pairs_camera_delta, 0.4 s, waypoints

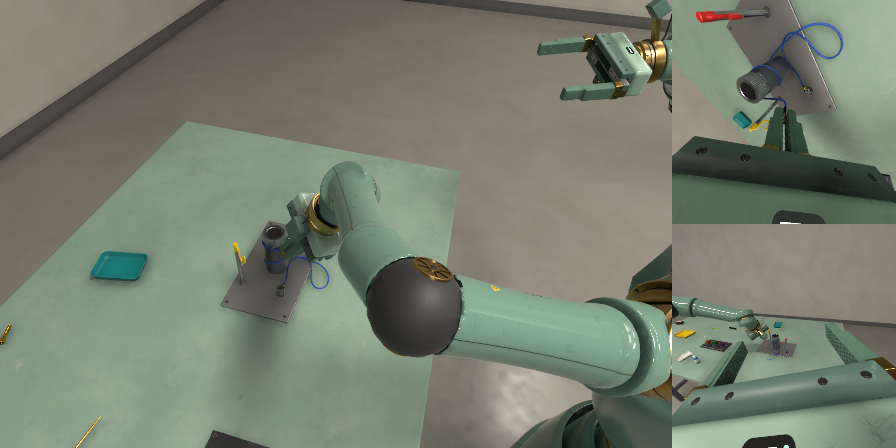R 363 -253 748, -100 8 4, -4 -81 59, 110. L -87 49 839, -52 47 71, 37 88 -31, 5. Base. Camera 738, 2 -72 -69

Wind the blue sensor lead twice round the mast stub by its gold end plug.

R: position x=+0 y=+0 z=+0 rotation rx=+0.0 ry=+0.0 rz=+0.0 | L: position x=+54 y=+3 z=+9 rotation rx=+19.0 ry=-11.3 rz=-29.3 grip=-5 | base forward=+0 left=+0 turn_left=+0.0
